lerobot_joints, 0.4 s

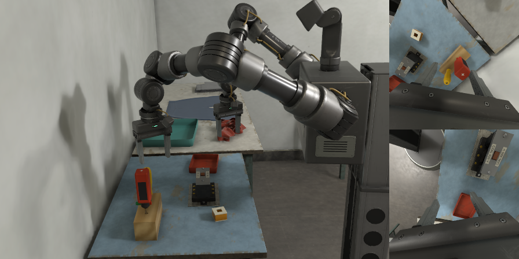R joints 133 13 -128 128 -46 18 -107, 405 -131 214, 0 0 -100, 82 58 0, 74. L joints 126 23 -131 82 -70 36 91, 595 284 278, 0 0 -100, 79 62 0, 76. Torso joints 716. Base. Camera 258 1355 749, 18 -93 -33, -98 -17 -5
{"right_j1.pos": 132.5, "right_j2.pos": 12.8, "right_j3.pos": -127.5, "right_j4.pos": 128.2, "right_j5.pos": -45.6, "right_j6.pos": 18.4, "right_j7.pos": -106.5, "right_grip.pos": 67, "left_j1.pos": 126.2, "left_j2.pos": 23.3, "left_j3.pos": -131.2, "left_j4.pos": 82.0, "left_j5.pos": -69.8, "left_j6.pos": 36.1, "left_j7.pos": 91.3, "left_grip.pos": 69, "t1.pos": 716.4, "forward.pos": 0.0, "left.pos": 0.0, "turn_left.pos": 0.0}

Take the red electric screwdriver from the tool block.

{"right_j1.pos": 123.3, "right_j2.pos": 13.4, "right_j3.pos": -127.4, "right_j4.pos": 131.4, "right_j5.pos": -48.5, "right_j6.pos": 7.7, "right_j7.pos": -86.5, "right_grip.pos": 67, "left_j1.pos": 124.8, "left_j2.pos": 18.7, "left_j3.pos": -134.8, "left_j4.pos": 73.1, "left_j5.pos": -68.9, "left_j6.pos": 40.1, "left_j7.pos": 69.2, "left_grip.pos": 69, "t1.pos": 716.0, "forward.pos": 0.1, "left.pos": 0.0, "turn_left.pos": 0.0}
